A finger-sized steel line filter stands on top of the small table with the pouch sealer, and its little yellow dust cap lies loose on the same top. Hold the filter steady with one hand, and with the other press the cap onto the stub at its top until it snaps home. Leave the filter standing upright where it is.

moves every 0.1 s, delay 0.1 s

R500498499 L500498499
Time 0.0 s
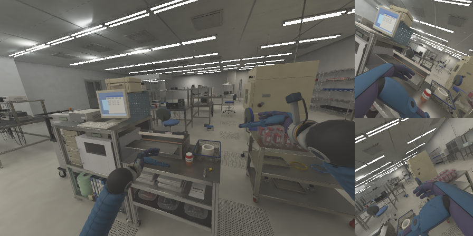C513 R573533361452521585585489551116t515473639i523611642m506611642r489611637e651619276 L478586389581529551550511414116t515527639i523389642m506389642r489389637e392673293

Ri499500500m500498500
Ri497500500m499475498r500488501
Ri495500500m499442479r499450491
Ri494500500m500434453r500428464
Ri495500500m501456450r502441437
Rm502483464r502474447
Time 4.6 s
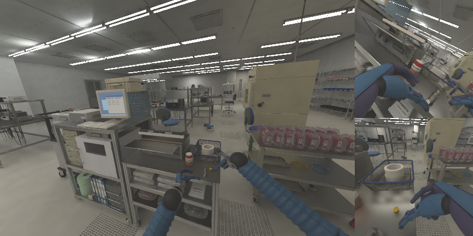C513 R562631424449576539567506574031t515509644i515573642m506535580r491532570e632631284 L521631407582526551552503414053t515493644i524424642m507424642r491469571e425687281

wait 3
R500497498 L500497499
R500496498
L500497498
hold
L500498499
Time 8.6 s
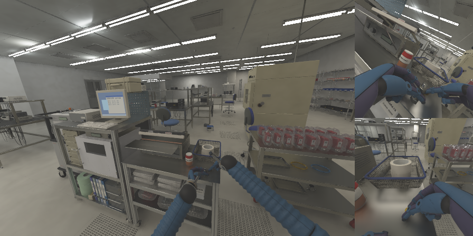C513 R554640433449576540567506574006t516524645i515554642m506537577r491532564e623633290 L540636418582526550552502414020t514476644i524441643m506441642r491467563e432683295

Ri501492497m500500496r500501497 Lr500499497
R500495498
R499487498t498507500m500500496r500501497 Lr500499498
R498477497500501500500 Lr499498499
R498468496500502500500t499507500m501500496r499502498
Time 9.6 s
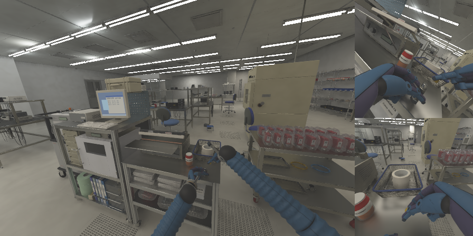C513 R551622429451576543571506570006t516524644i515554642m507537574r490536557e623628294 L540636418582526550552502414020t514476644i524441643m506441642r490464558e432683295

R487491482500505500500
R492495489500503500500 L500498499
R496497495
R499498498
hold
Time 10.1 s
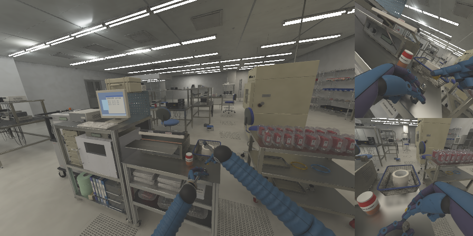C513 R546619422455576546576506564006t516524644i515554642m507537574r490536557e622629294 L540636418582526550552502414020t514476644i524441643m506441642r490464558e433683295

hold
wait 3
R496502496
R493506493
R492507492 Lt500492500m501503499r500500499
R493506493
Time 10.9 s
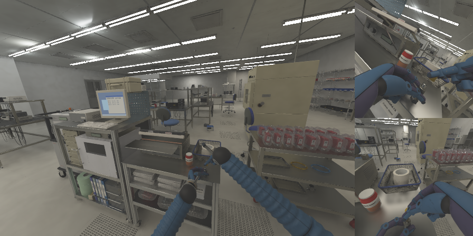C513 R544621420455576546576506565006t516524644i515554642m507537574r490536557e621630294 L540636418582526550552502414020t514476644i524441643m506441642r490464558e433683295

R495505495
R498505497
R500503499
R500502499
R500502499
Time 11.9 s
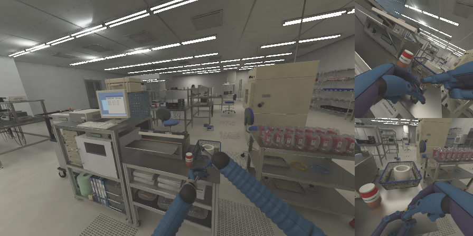C513 R542625419454576546576506565006t517524644i515554642m507537573r490536557e621633292 L540636418582526550552502414020t514476644i524441643m507441642r490464557e433683295

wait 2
Rm500500496
hold
R500500499
R500499498
R499499499
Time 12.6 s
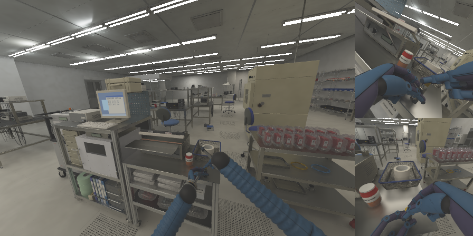C513 R542625419454576546576506565006t517525644i516554642m506538569r490536557e621633292 L540636419582526550552502414020t514476644i524441643m507441642r490464557e433683295

R500498500
R501498501 Lt502492500i499506498
hold
R502497498
R502497497
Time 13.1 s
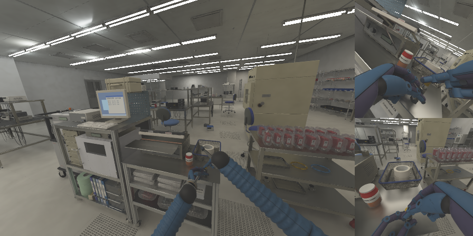C513 R542625419454576546576506565006t517524644i516554642m506538569r490536557e621633292 L540636418582526550552502414020t515476644i524441643m507441642r490464557e433683295

R501499498
R500500499
R500500499
R500500499
hold
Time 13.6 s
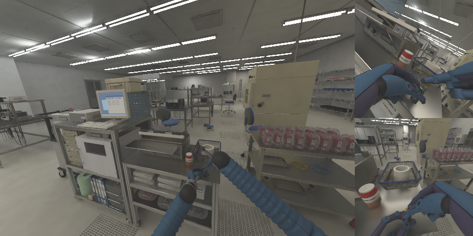C513 R543625419455576546576506565006t516525644i516554642m506538569r490536557e621633292 L540636418582526550552502414020t515476644i524441643m507441642r490464557e433683295

R500499499
R499498498
hold
R499498498
R498497498
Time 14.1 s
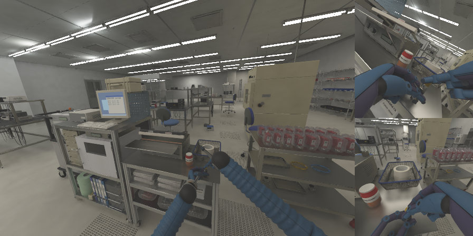C513 R543625419455576546576506565006t516525644i516554642m506538569r490536557e621633292 L540636418582526550552502414020t515476644i524441643m507441642r490464557e433683295

R498498499
R499499499
R501500499
R501500499
R500500499
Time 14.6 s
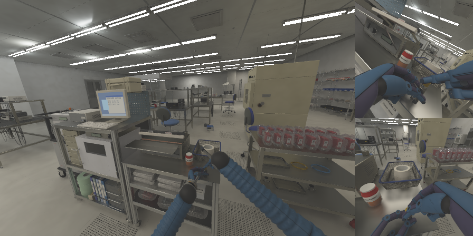C513 R542625419455576546576506565006t516525644i516554642m506538569r490536557e621633292 L540636418582526550552502414020t515476644i524441643m507441642r490464557e433683295

R500500499 Lm499502500
R501501499
R501501499
R500501499
R500500499500500499500
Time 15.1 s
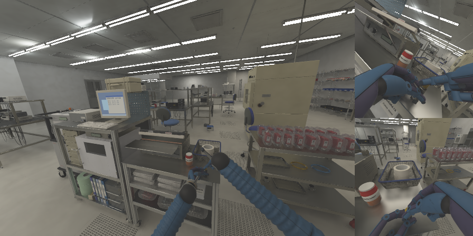C513 R542626419455576546576506565006t516525644i516554642m506538569r490536557e621634291 L540636418582526550552502414020t515476644i524441643m506440643r490464557e433683295

R500500499
R500500499
R500501498
R500501498
R500501499
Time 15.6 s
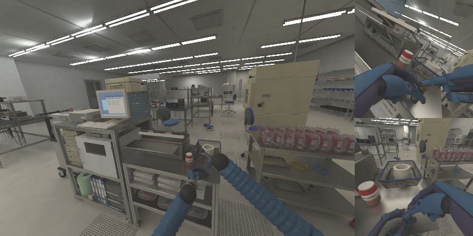C513 R542627419455577546576506565006t516525644i516554642m506538569r490536557e621634291 L540636418582526550552502414020t515476644i524441643m506440643r490464557e433683295

R500501499
R500502499
R500501499 L500498499
R500500499501500499500
Rt498507500m501499497
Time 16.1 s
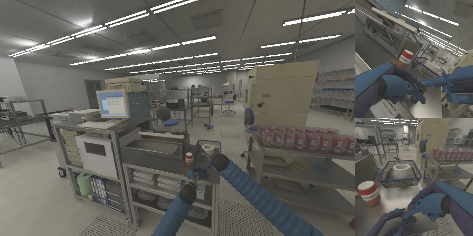C513 R542628419455577546576505565006t516524644i516554642m506538569r490536557e621635291 L540636419582526550552502414020t515476644i524441643m506440643r490464557e433683295

R500501499
R500498499
hold
hold
hold
hold
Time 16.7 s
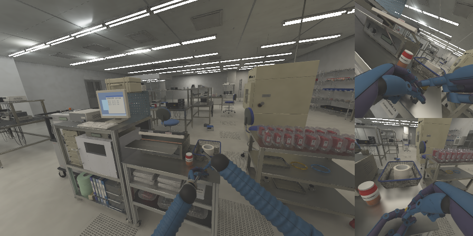C513 R542627419456577547576504565006t516524644i516554642m507537568r490536557e621635291 L540636418582526550552502414020t515476644i524441643m506440643r490464557e433683295

R500500499t498509500i501491497
R500502499t498513500i501487495r500500501
R500503499t498514500
R500504499t498515500i501486495
R500506499m500500498r500500499
R500507499
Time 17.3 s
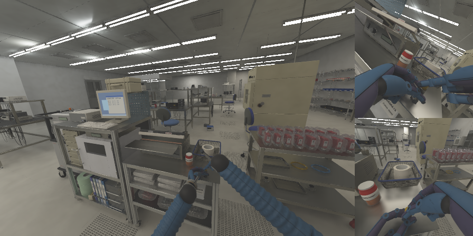C513 R542628419456576547576504565005t517525645i515554642m507537568r490536558e621635291 L540636419582526550552502414020t515476644i524440643m506440643r490464557e433683295

R500507499
R500508499
hold
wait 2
R500504500
R500501500
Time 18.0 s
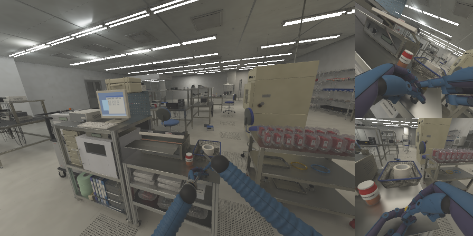C513 R542629419456576548576504565006t517525645i515554642m507537568r490536557e621636291 L540636419582526550552502414020t515476644i524440643m506440643r490464557e433683296

R500499499
R500497499t497511499i501489496 Lt500494500i499505498
Rt499503500i500496499m500500499 Lt500498500i500502499m500501499
Rt500499500i501500500m500499500 Lt500501500i500499500m500499500
Ri501501500m500499500
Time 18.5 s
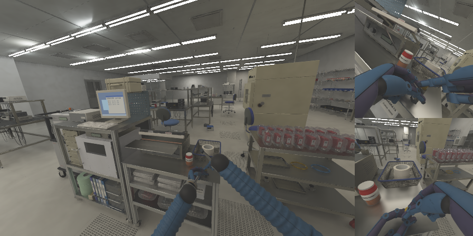C513 R542628419456577547576504565006t516525645i515554643m506537568r490536557e620635291 L540636418582526550552502414021t514477644i524440643m506441643r490464557e433683295

Rt500499500 Lt500501500i500499500m500499500
Rt500499500i500501499m500501499 Li500499500m500498500
Rt500497500i500503499 Lt500503500i500497500m500496500
Rt498494500i499507499m500500502r500498504 Lt501507500i500495500m500494500r500502504
Rt498494500i500507500m500497505r501497507 Lm500496500r501504507
Rt498497500m500499504r501496508 Lt500502500r501504508
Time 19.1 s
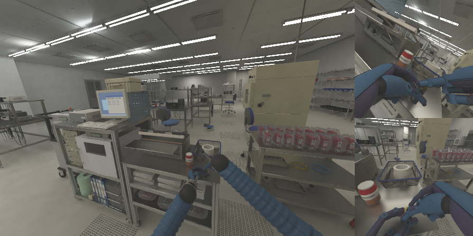C513 R542628419456577547576504565015t517519645i515561642m506537569r491534560e620635291 L540636418582526550552502414033t515483644i524435643m506434643r491466560e433683295

R501497498i500501500m501497506r500499507 L499498498m500500499r500501507
R503491496t498502499m501497506r500499506 L492496494i500500499r500500506
R505484492t498503499m500498505e507494500 L483492488
R507477488t498503500m500499505e510492499 L476488483
R508474484t498498500i500503500e510492498 L473485480t500502500i500498500m500498500
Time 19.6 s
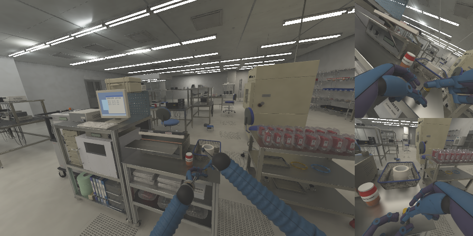C513 R544624417456577547576504565015t517519644i515563642m506534575r491531570e622634290 L535635415582526550552502414034t515483644i524434642m506434642r491468570e429683294

R507470479t499494500i500507501m500500503e511493497 L472484477t500506499i500495500m500495500
R507469475i500506500e512493497 L474482475i500495500m500495500
R506471476i500503500m500500503e511493497 L479485479t500504500
R505474479t498499500m501500503e509494498 L486488485
R504480485e506495499 L493493492
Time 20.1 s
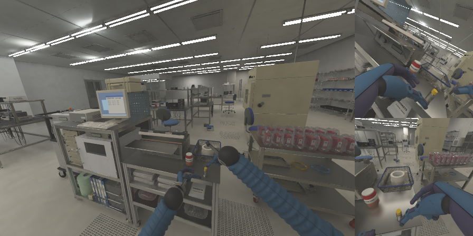C513 R547610406456576547576504565023t516513645i515570642m506533577r491531570e628630289 L522627405582526550552502414045t515488644i524429642m506428642r491468570e417683289

R503488489e504497499
R502493494
R501496497
hold
hold
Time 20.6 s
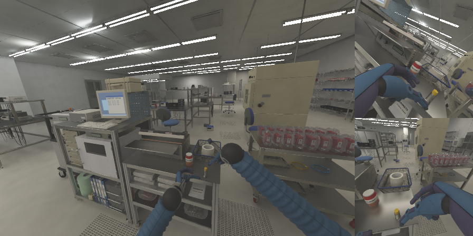C513 R548606402456577547576504565023t516513645i515570642m506533577r491531570e630628289 L521627404582526550552502414046t514489644i524429642m506428642r491468570e415683288

hold
hold
hold
hold
hold
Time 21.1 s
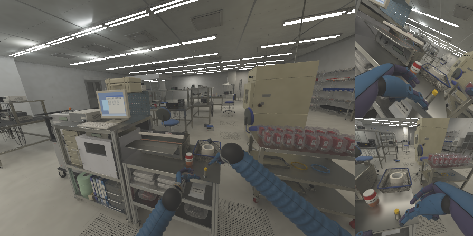C513 R548605402456577547576504565023t516513645i515570642m506533577r491531570e630628289 L521627404582526550552502414046t514489644i524429642m506428642r491468570e415683288

done
